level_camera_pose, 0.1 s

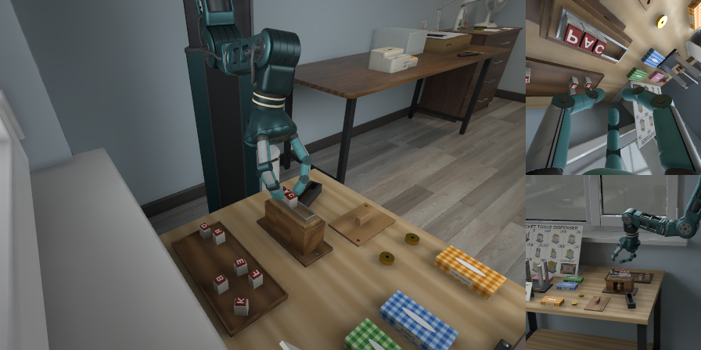R 33 311 447, 21 78 -59, 54 -59 -60, 31, tips 0 -24 153, 21 12 153, -21 12 152. Base. Camera 470, -1 53 85, 100 2 0
R508578362521578441554441440031t500500500i500500500m500500500 B500500500

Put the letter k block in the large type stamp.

R505576357522572435513431428031t500501500
